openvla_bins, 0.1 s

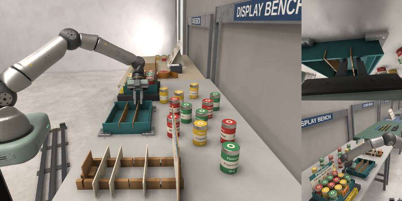R -66 11 1063, 2 97 -23, 100 -3 -6, 22. Base. Camera 449, -5 -93 -36

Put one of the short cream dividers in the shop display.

128 125 127 128 128 128 50 128 128 128
